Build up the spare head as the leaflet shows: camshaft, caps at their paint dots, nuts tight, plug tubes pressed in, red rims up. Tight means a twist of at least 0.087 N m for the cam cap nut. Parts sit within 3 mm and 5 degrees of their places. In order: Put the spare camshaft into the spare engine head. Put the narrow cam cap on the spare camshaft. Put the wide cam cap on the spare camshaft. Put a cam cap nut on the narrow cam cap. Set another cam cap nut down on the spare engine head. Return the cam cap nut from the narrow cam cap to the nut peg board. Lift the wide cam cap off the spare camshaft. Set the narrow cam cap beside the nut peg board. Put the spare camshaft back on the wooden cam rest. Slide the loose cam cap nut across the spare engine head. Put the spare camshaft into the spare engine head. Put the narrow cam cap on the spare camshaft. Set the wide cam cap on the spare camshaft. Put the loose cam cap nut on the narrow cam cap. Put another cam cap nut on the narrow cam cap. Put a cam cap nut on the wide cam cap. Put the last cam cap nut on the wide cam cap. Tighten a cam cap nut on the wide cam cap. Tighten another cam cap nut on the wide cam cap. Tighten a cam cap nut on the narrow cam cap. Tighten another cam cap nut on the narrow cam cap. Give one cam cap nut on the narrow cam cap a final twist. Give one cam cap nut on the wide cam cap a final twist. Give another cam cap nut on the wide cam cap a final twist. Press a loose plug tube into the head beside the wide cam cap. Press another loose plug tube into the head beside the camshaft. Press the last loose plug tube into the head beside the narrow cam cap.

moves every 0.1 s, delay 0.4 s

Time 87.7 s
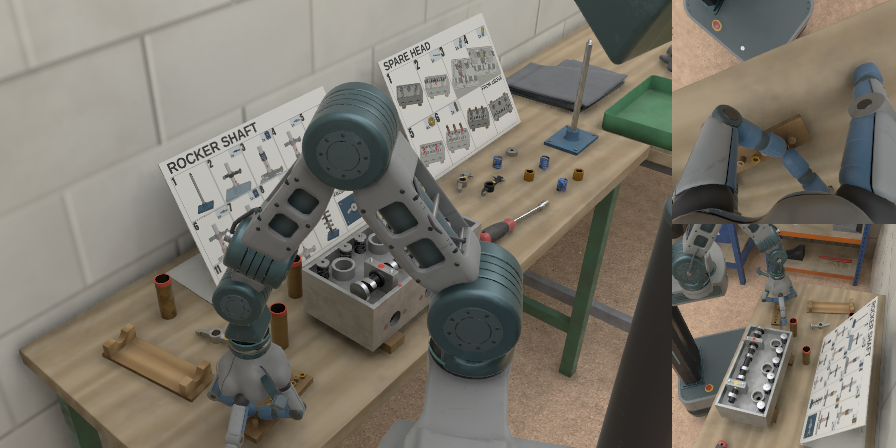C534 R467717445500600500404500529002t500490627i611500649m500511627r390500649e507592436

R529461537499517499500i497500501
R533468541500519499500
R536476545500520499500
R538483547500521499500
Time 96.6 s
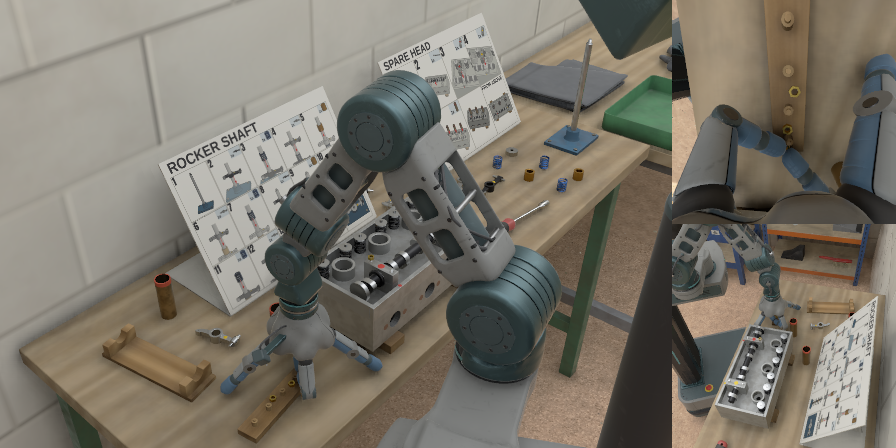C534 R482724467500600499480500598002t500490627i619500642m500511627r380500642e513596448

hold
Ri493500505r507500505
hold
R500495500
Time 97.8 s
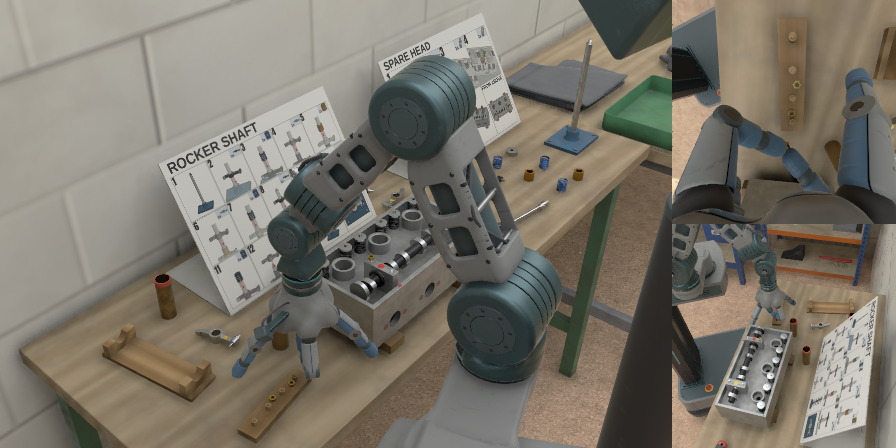C534 R488705464500600500479500598002t500490628i605500653m500511628r394500652e527587440

R546479507499496499500i505500496r503500502
R540486524499496499500
R529491541500497499500i499500501
R519495551500497499500i494500503
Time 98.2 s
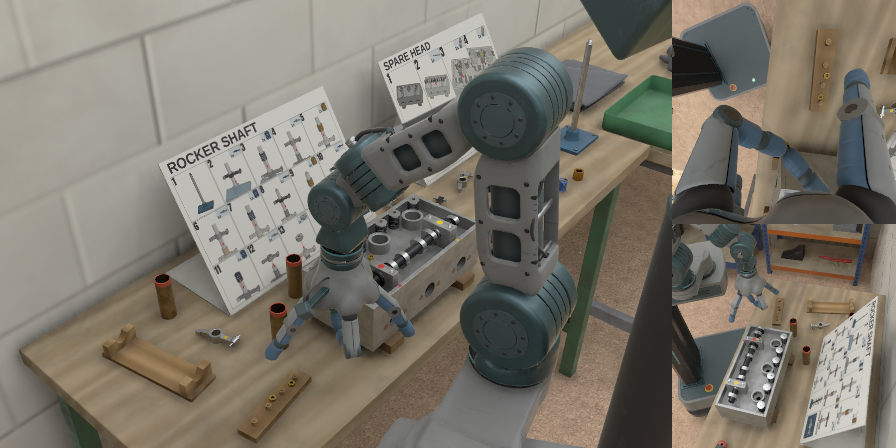C534 R503692459499600500475499597002t500490628i606500652m500511628r394500651e550582427

R513497555e488507530
R510498553500499499500i499500500e489509533
R508499547501499499500i497500501
R505503536
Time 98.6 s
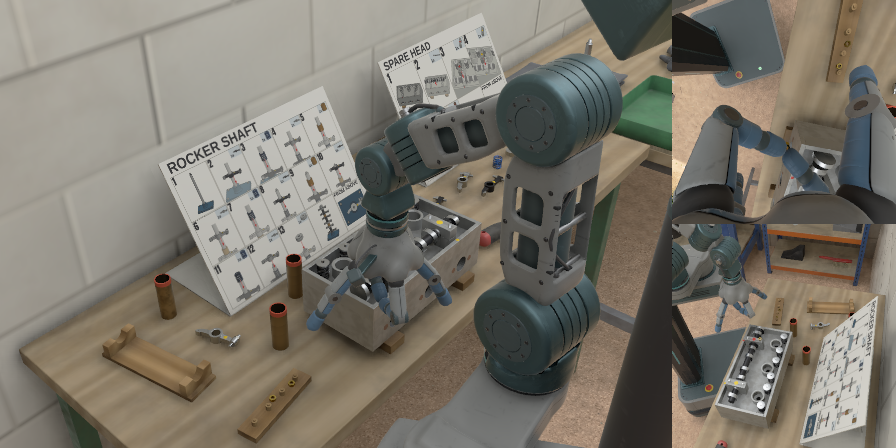C534 R517688478499600499469501595002t500490628i606500652m500511628r397500654e553582428

R502508520501499500500
R501508508
R500504502
hold
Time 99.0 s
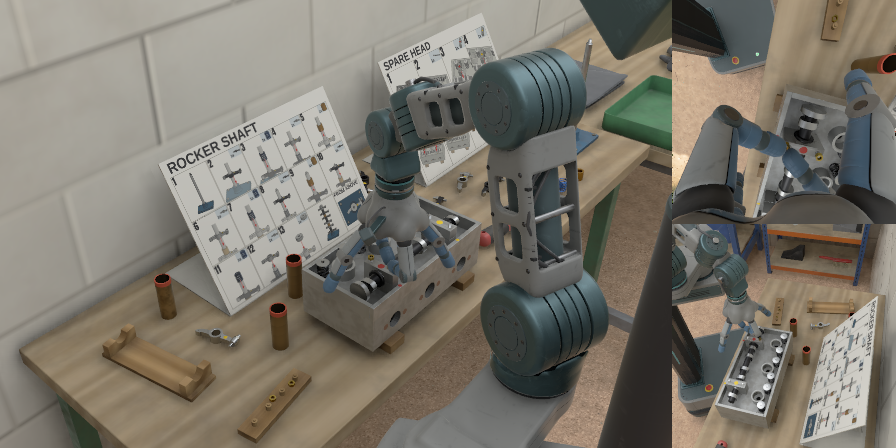C534 R519688495500600499468501595002t500490628i603500653m500511628r398500654e549586440

hold
hold
R500502500
R500504500
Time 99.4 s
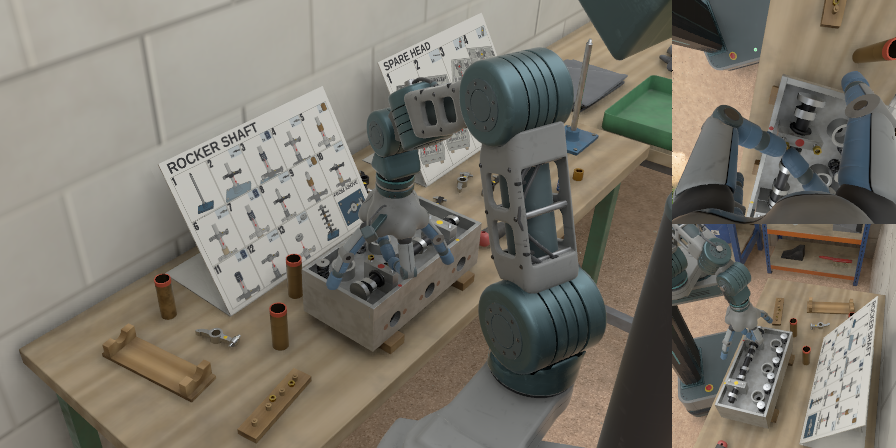C534 R519690496500600499467501594002t500490628i602500653m500511628r398500654e548586442

R500505500
R500504500
R500503500
R500503500
R500500500
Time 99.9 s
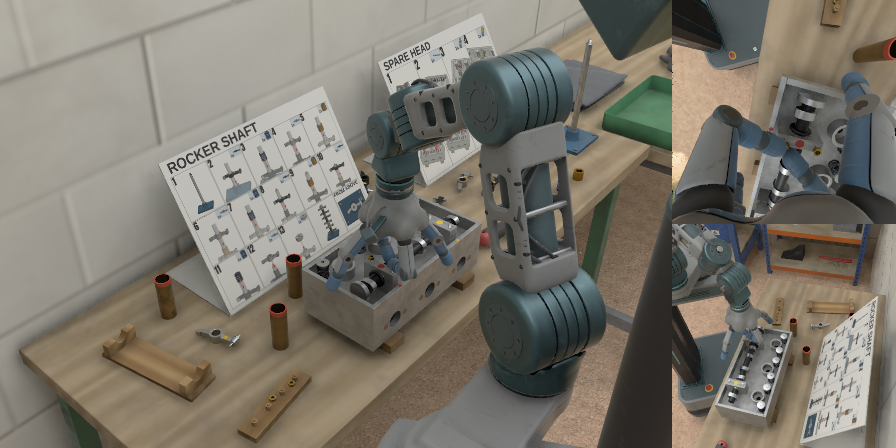C534 R519691496500600500467500594002t500490628i602500653m500511628r398500654e547587443

hold
hold
hold
hold
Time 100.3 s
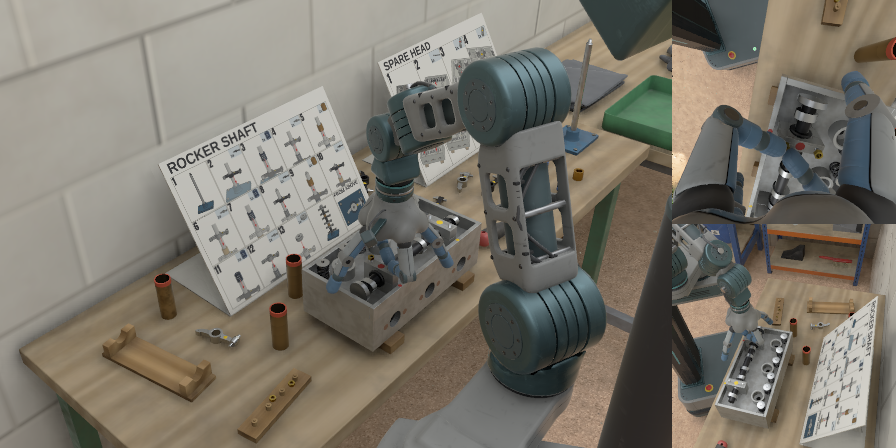C534 R519692496500600500467500595002t500490627i602500653m500511628r398500654e547587443

hold
Rt500501500m500497498
Rt500501500m500499500
Rt500498500m500502500
Rt500496500m500504500
Rt500492500i504500498m500508500r496500498
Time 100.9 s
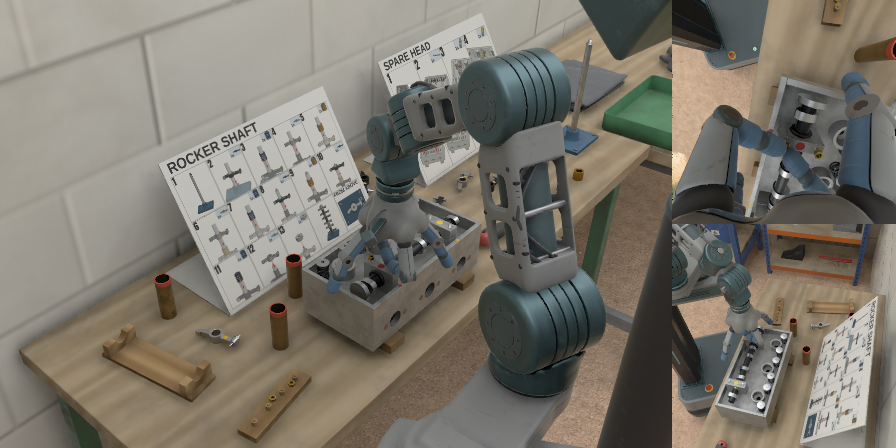C534 R519692496500600500467500595002t500490627i602500653m500511628r398500654e547587443

Ri511500493m500506500r488500492
Ri513500492r486500491
Ri512500492r487500491
Ri509500494r489500491
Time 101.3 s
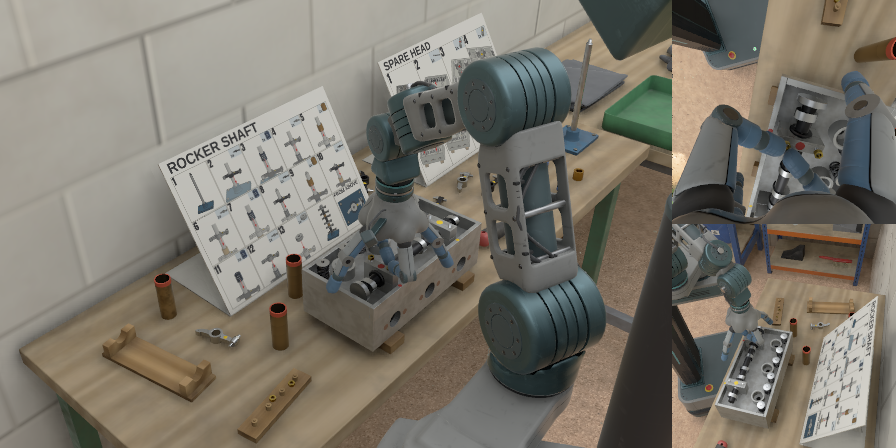C534 R519692496500600500467500595007t500488628i602500653m500513628r397500654e547587443

Ri508500494r492500493
Ri507500494
hold
Ri503500497
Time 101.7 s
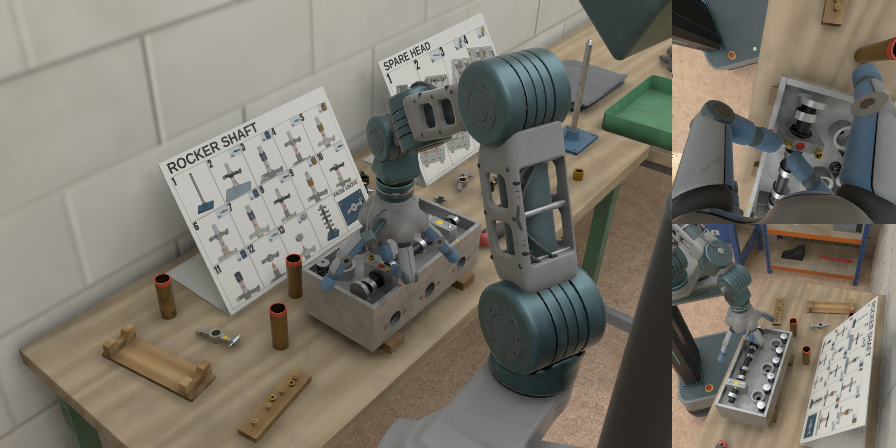C534 R519692496500600500467500595017t500482628i616500644m500518628r382500643e547587443

R500498500t500499500m500501500r499500499
R499494500501501502500
R499493500501503506500
R499496500501505512500
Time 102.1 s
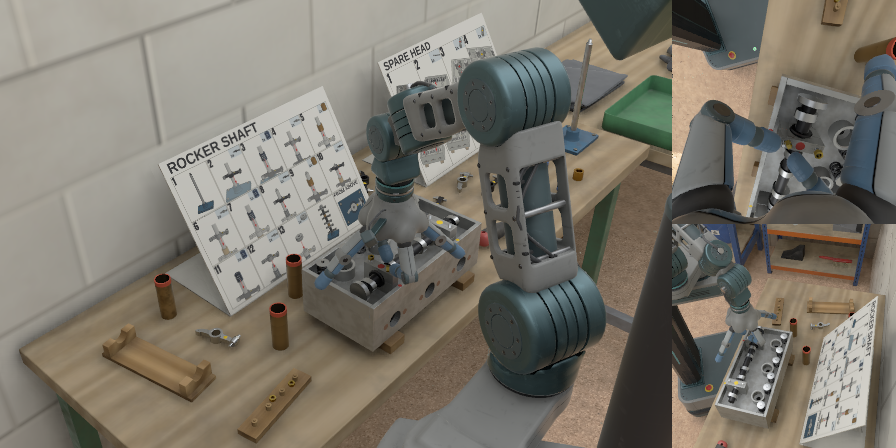C534 R519692496500600500467500595017t500482628i623500639m500518628r377500639e547587443

R498499500501506515500
R498500500501507517500
R497500500501507517500
R497500501501506518500
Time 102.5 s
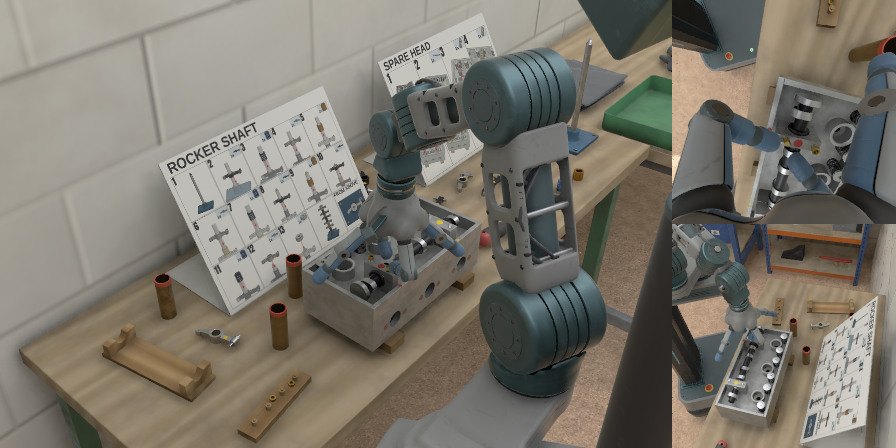C534 R519690496491600501471496596019t500481628i624500638m500519628r376500638e551586441

R497500500500506518500
R498500500499506518500
R498500500499506518500
R497500500499506517500
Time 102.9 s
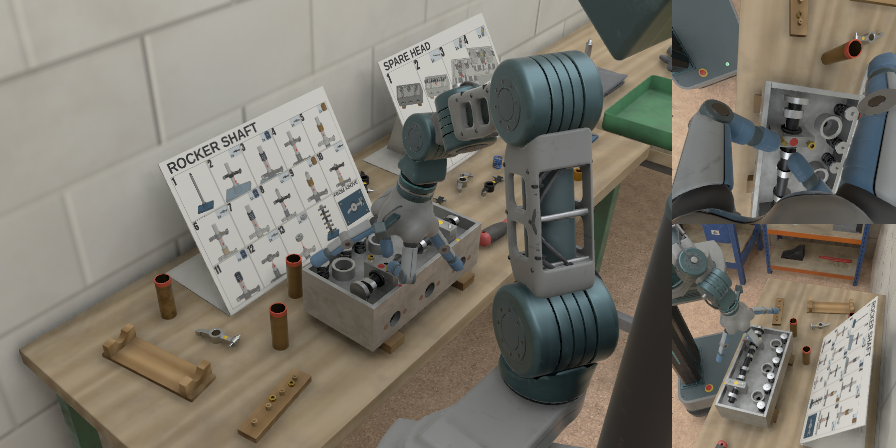C534 R517689497468595504483490598019t500481628i624500638m500519628r376500638e558586440

R497500501499505515500
R498500501499504512500
R499501500499503508500
hold
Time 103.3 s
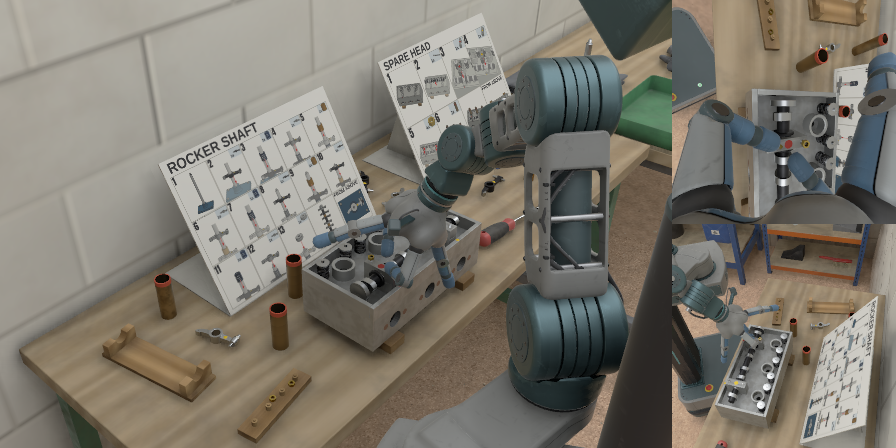C534 R515689497446584506494489599019t500481628i624500638m500519628r376500638e564588443

hold
R500503500500499501500t500501500m500498500
R500506500t500502499i499500501m500498498r501500501
R501508500t500501499i501500500m500499499r500500499
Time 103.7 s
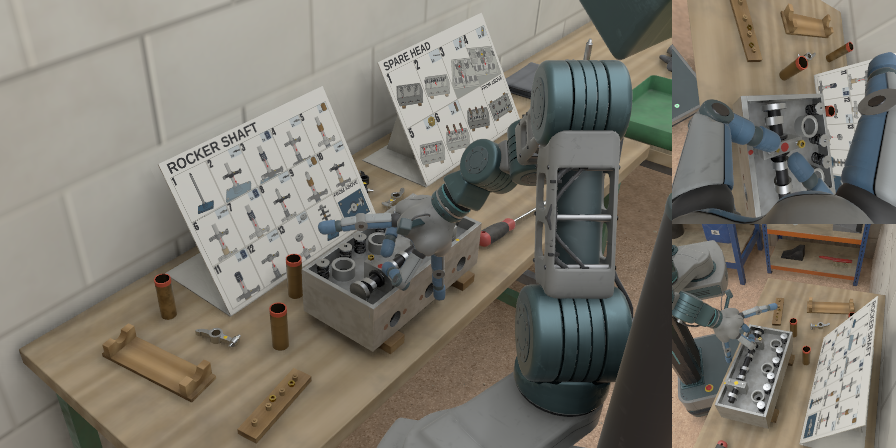C534 R514689497436577507500490600019t500481628i624500638m500519628r376500638e567590446

R500508500m500499500r500500499
R500505500r499500499
Rt500500501
hold
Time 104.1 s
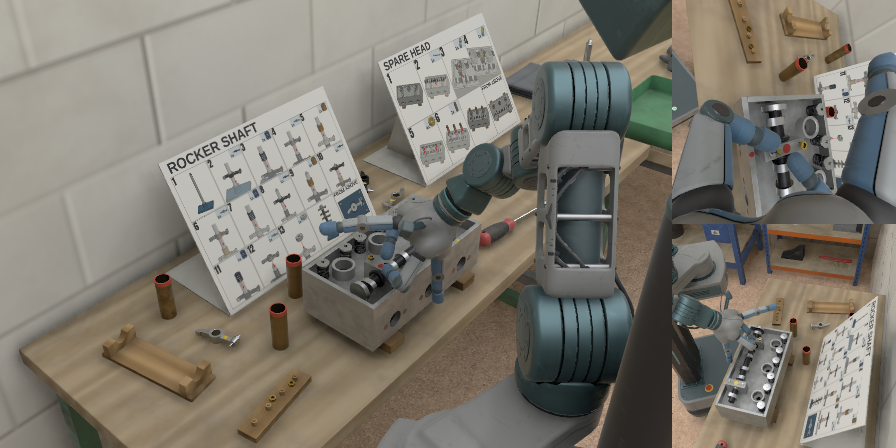C534 R514691497436576507499490600016t500482627i623500638m500518627r376500638e567591448

Rt500505500m500495500
R500500500500500501500t500505500
Rt500505500m500495500
Rt500501499i499500501m500499499r502500501
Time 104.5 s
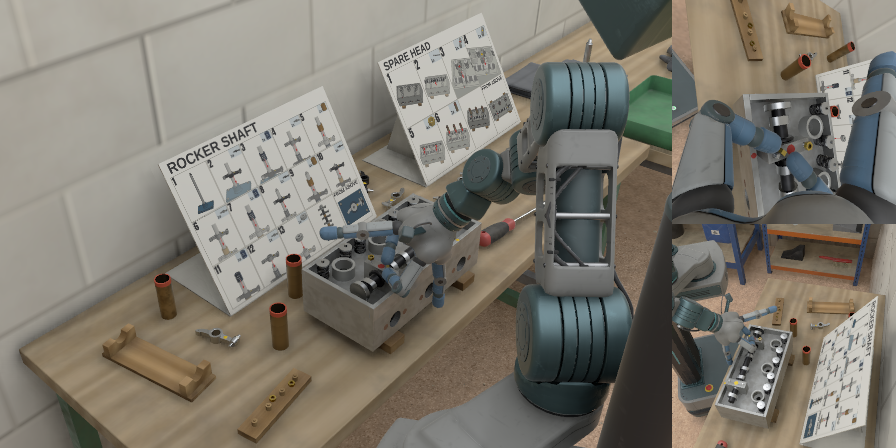C534 R514692497436576507499490600016t500482628i625500638m500517627r375500637e567592448

Rt500501499i496500503m500499499r506500505
Rt500501499i495500505m500498499r507500506
Ri494500505r504500504
Ri493500505r505500504
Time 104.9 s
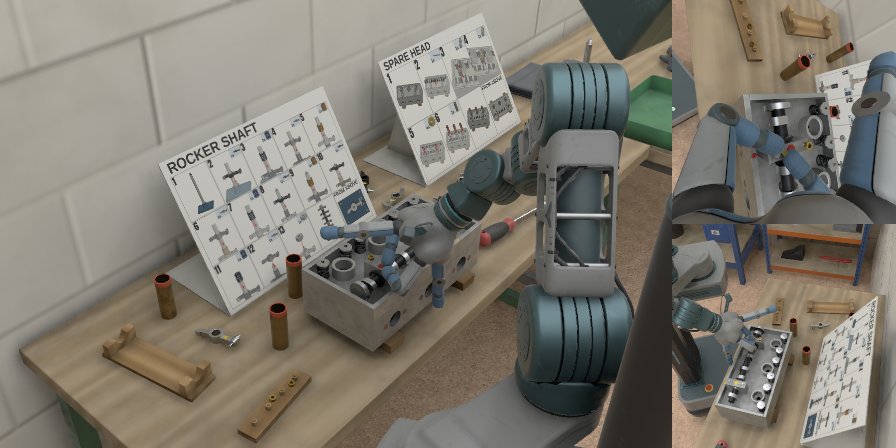C534 R514692497435576507499490600006t500487628i624500638m500513627r376500638e568592449

Ri495500504r506500505
Ri495500504r504500503
Ri496500503r504500503
Rr501500501
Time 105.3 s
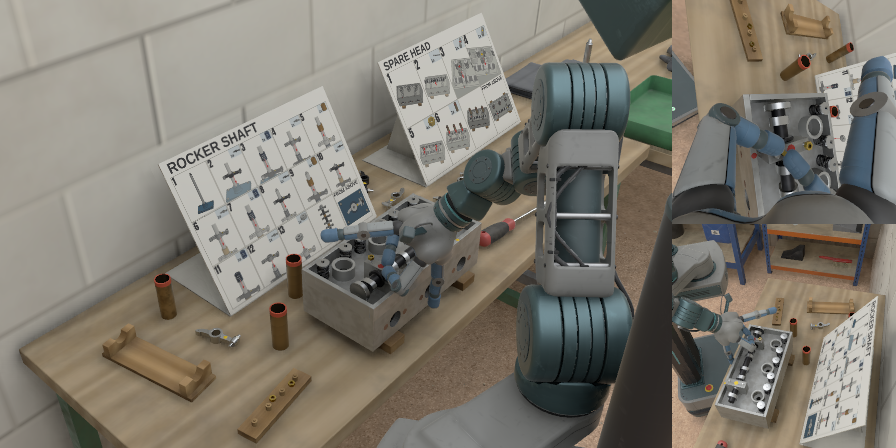C534 R514692497435576507499490600005t500488627i618500643m500512627r382500643e568592449

hold
R500499500
R500497500r498500498
R500495500r497500497
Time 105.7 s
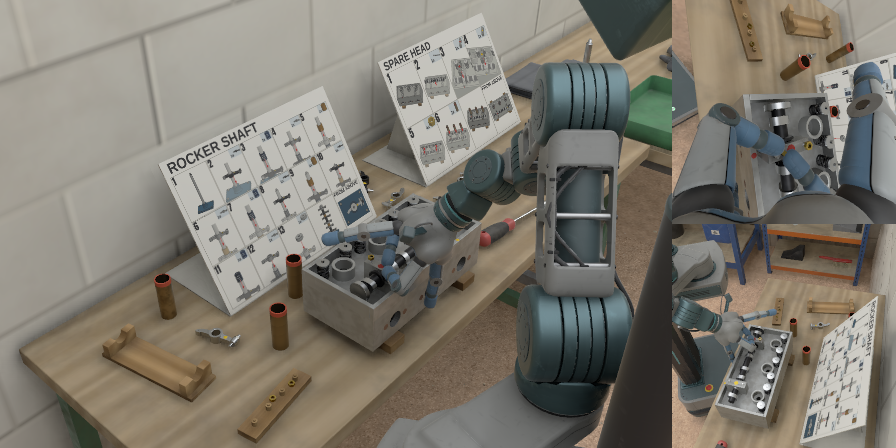C534 R514692497435576507499490600005t500488627i612500647m500512627r387500647e568592449

R500495500t500501499r497500498
R500496500r502500502
Rt500501500r504500503
Rt500504501i512500490m500496501r492500493
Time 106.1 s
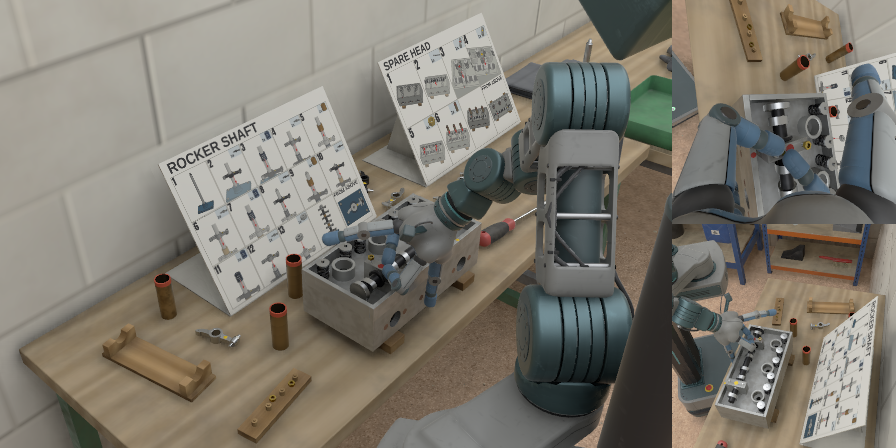C534 R514691497435576507499490600004t500488627i612500648m500511626r385500646e568592448

hold
Rt500504501m500496501
Rt500500499i504500497m500499499
Ri500500501r501500500
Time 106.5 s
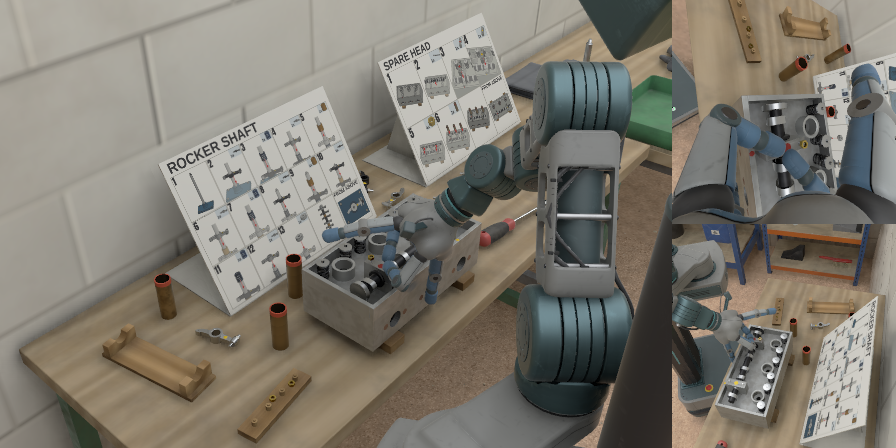C534 R514690497435576507499490600001t500490627i614500646m500510626r386500646e568591447

Rt500500499i498500502m500500499r502500502
Rt500499500m500502500
Rt500496501i498500501m500504501
Rt500493500m500507500
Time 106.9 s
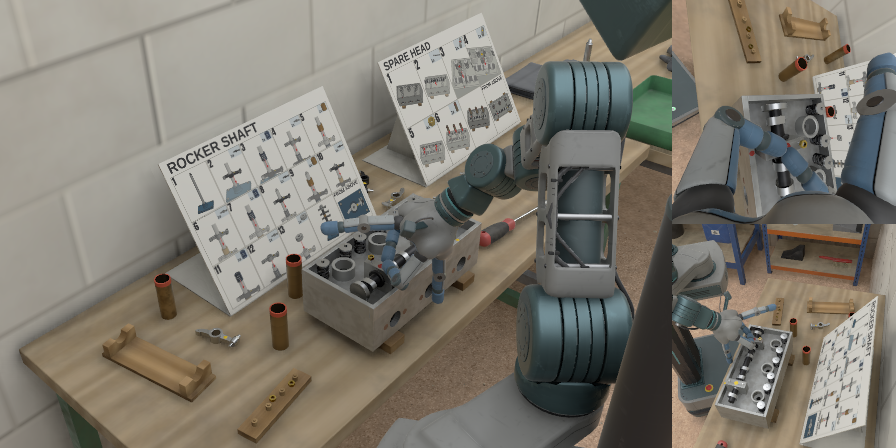C534 R514690497435576507499490600000t500491628i624500639m500509628r377500639e568591447

Rt500493500i501500499r499500499
Rt500496500i503500498r498500498
Rm500502500
Rr498500498
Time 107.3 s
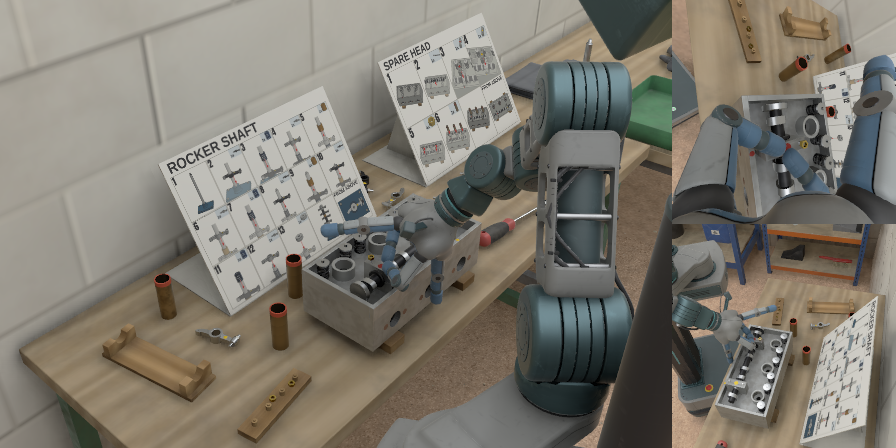C534 R514690497435576507499490600009t500486628i621500641m500514628r379500641e568591447

Ri501500499
hold
hold
R500504500
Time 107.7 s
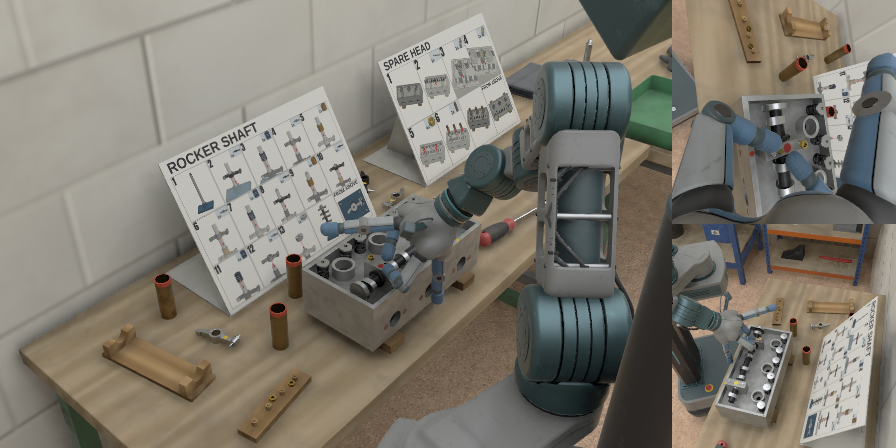C534 R514690497435576507499490600015t500483628i624500638m500517628r376500638e568591447

R500508501500500499500t500505500m500495500
R500507501
Rt500505500m500495500
Rt500501499m500495500
Rt500501498m500499499r501500501
Rt500502497i497500503m500498497r506500505
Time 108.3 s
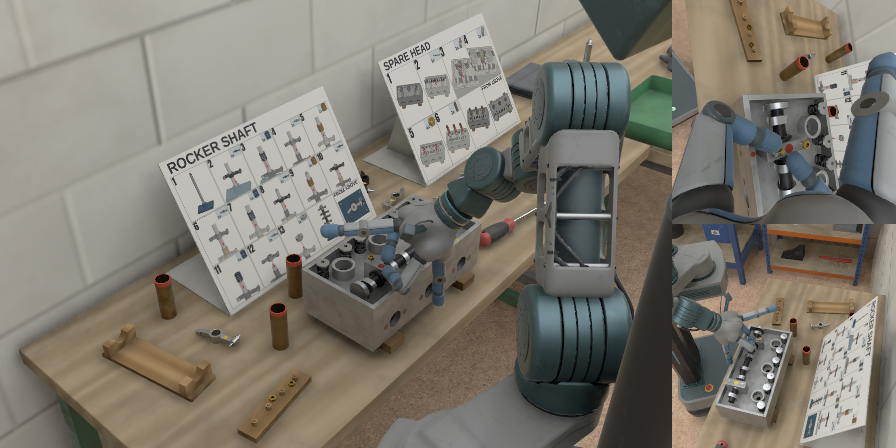C534 R514692497436576507499490600011t500485628i624500638m500515628r376500638e567592449

Ri493500506m500499498r507500506
Rt500503498i493500506r507500506
Ri493500506r507500505
Ri493500505r507500505
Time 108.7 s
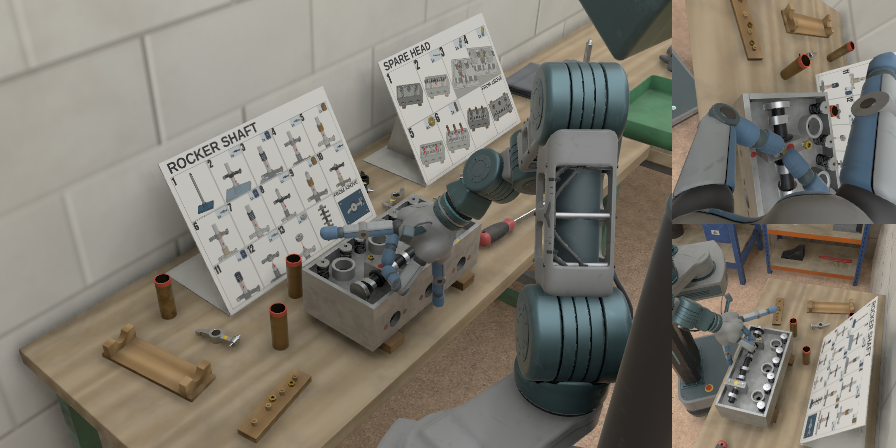C534 R514692497436576507499490600005t500487627i624500639m500512627r377500639e567592449

Ri493500505m500498499r507500505
Rr507500505
Ri494500504r507500505
hold
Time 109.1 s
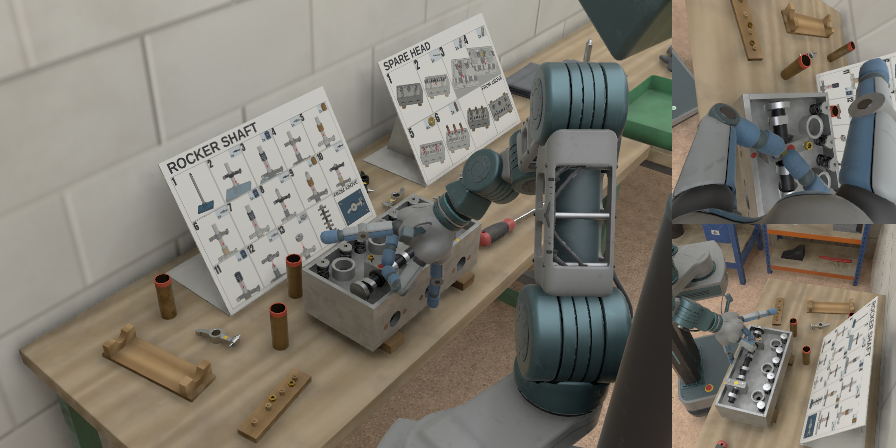C534 R514693497436576507499490600005t500488627i616500645m500512626r385500646e567592449

R500497500
R500494500i497500502r501500500
R500492500
R500493500t500501500i499500500m500500501r499500499
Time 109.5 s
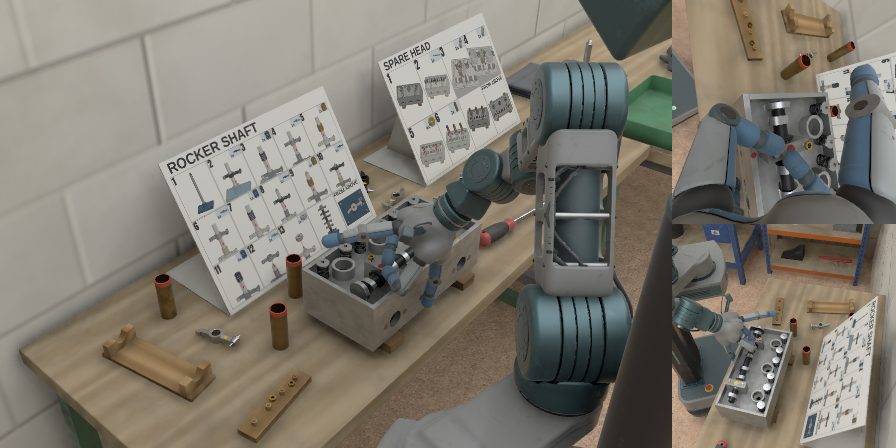C534 R514693497436576507499490600005t500488627i609500650m500511626r393500651e567592449

R500495500i502500498r498500499
Ri503500498r496500498
Ri504500498m500499499r496500498
Ri503500498r497500498
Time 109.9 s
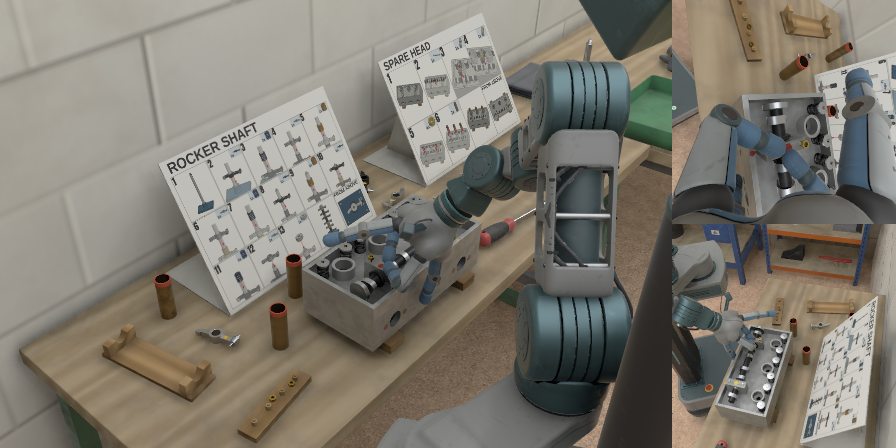C534 R514690497436576507499490600002t500489626i606500652m500511626r395500652e567591447

R500499499r498500498
R499491495500500499500i501500499r497500498
R497484489501499498500r499500499
R493487474502497495500i501500499
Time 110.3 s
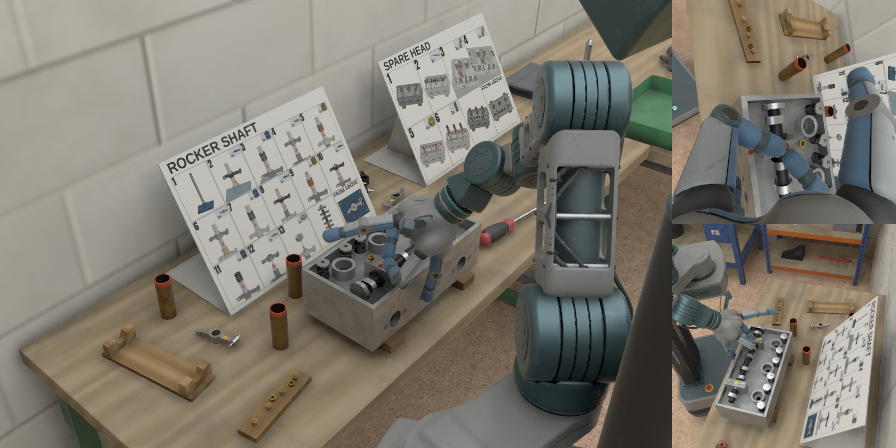C534 R514689497436576507499490600002t500489627i609500650m500511627r391500650e567591447

R500500500500500500500
hold
hold
Rr499500500
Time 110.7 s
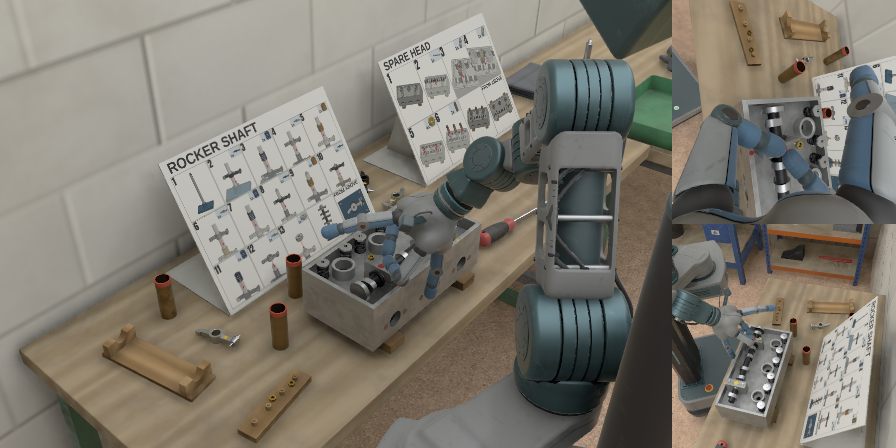C534 R514685494437578507498489599002t500489627i610500649m500511627r389500648e566587439

hold
hold
R500499501500499497500t500500501r497500498
R500496501500498492500m500498499r495500496
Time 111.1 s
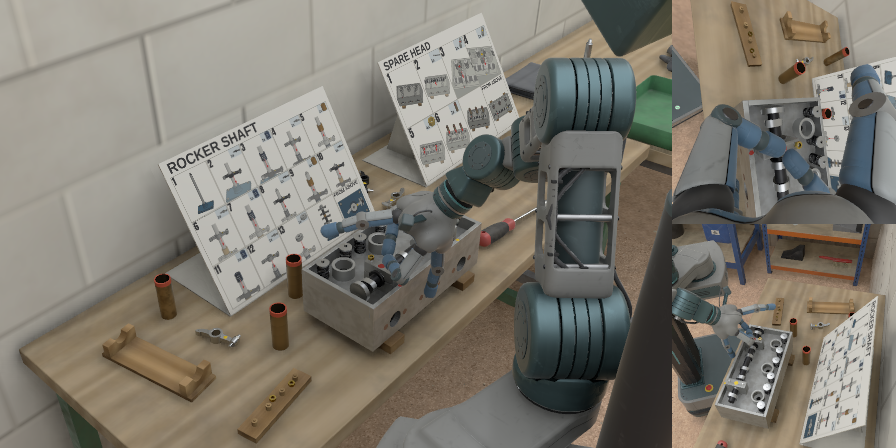C534 R514686495437577507498490599002t500490627i611500648m500511627r389500648e567588443

R500495502500496488500
R500496503500495485500
R499495503500495484500t500501499
R499494503500495484500
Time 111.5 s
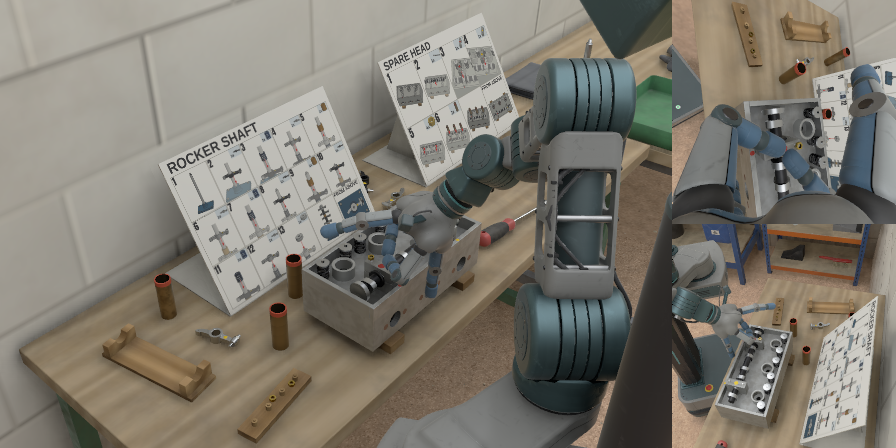C534 R514685495441580506497490599002t500489627i611500648m500511627r386500647e565587441

R499494503500494484500
R499495501499494484500t500501499i498500501m500498498r501500501
R491496493499494485500i497500502r502500501
R480499481500492486500t500502499i496500503m500497497r503500502
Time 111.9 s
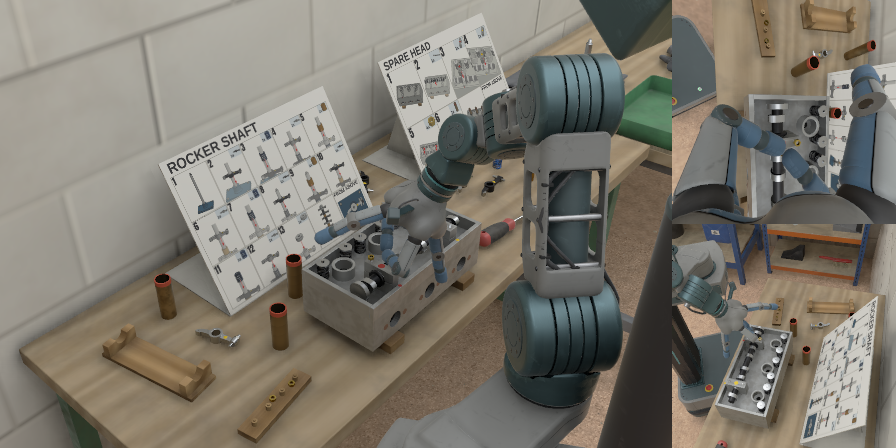C534 R515684496457590504488490599002t500489627i611500648m500510627r383500645e559585439

R472501471501491489500i496500503r503500503
R467502465501492492500i495500503m500498499r507500505
R466503464501492493500i496500503m500499500
R468503466501492494500i496500502r503500502
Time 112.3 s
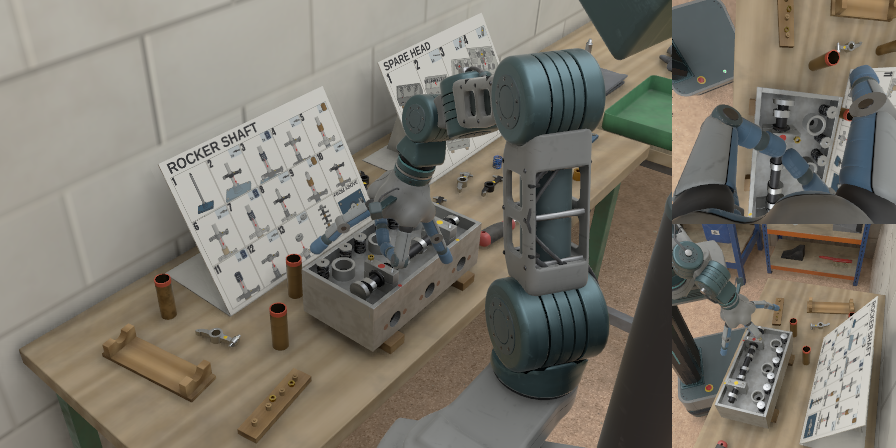C534 R513682495477597500478494597001t500490627i609500649m500510627r385500646e552584437

R480502479500495496500t500501500m500499500r501500501
Rr501500501
Rt500501499r501500500
Rt500501499m500498499r499500499
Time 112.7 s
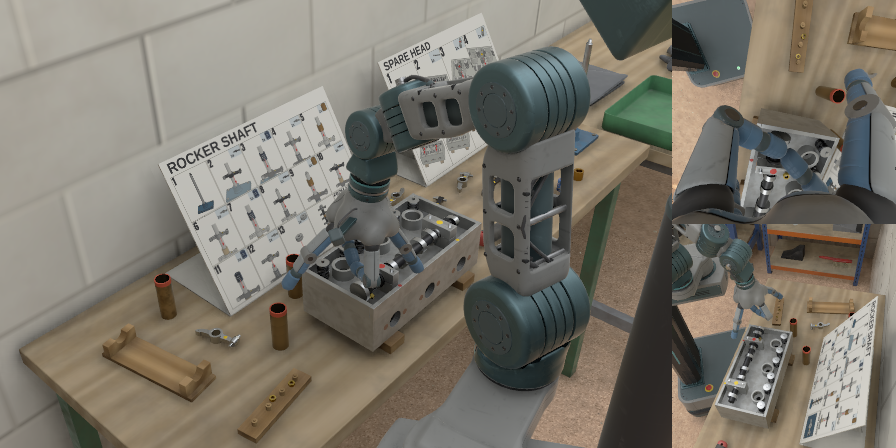C534 R498683478490599501464496593000t500491626i604500653m500508625r391500650e547582431

R502497503500504500500t500499500i504500498m500501500r496500497
R505494509501511501500t500495501i512500493m500505501r495500496
R509494518501520502500t500492501i514500491m500508502r489500491
R513497525500527503500t500493501i514500490m500508502
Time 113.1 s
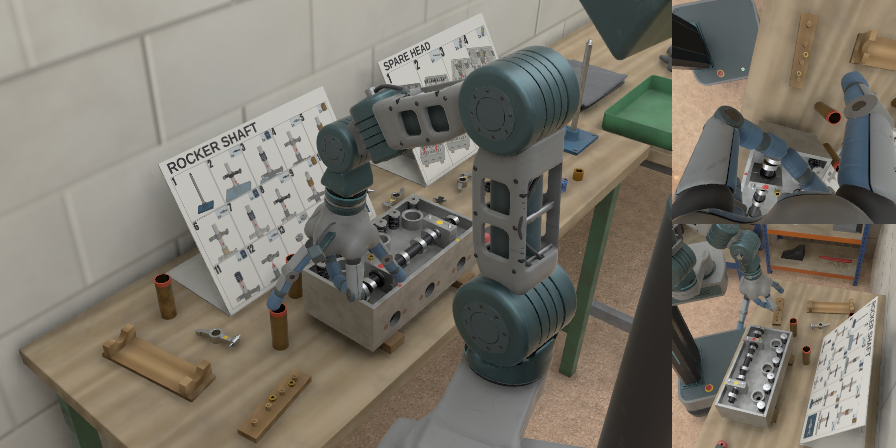C534 R497683476491600500462497593000t500492626i602500653m500508626r391500651e546582431

R516500529500532503500i513500490m500505501r490500491
R517502530501533504500r494500495
R517503529501533505500
R516505529500533505500
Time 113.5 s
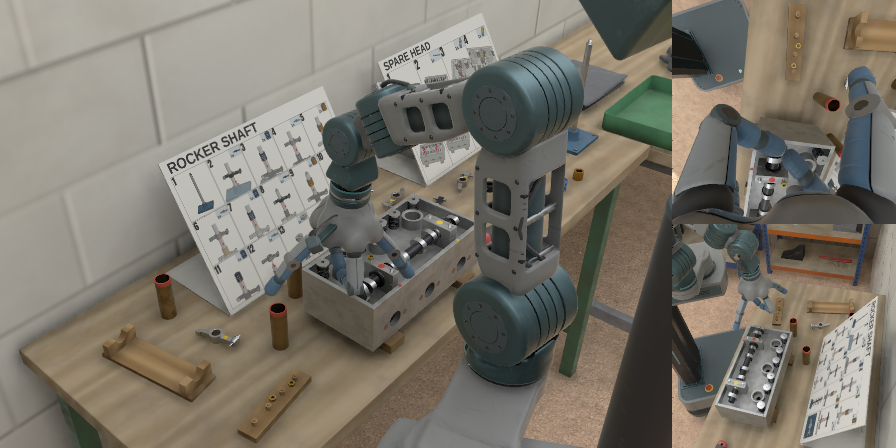C534 R499681482490599503483496598008t500486627i613500647m500513627r384500645e547582432

R515507527500530505500
R513509524500526505500
R509512516500518504500
R504514508500509502500
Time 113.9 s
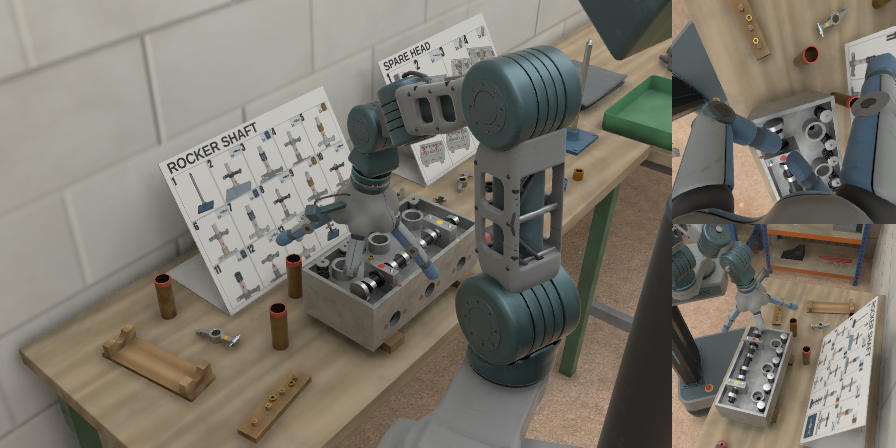C534 R506682495486599508532496595014t500483628i624500638m500517628r376500638e547583436

R501511502
hold
hold
hold
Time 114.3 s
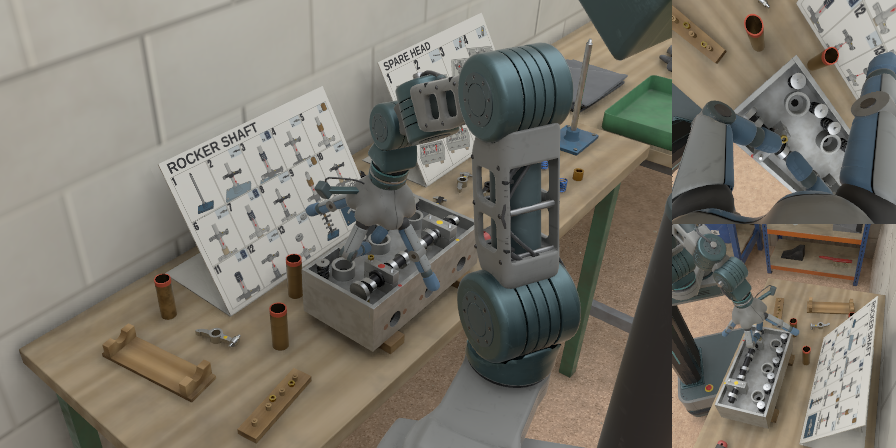C534 R511688504483598512562501578015t500483628i624500638m500517628r376500638e546584441

R500503500
R500506500
R499508500
R499507500501501499500
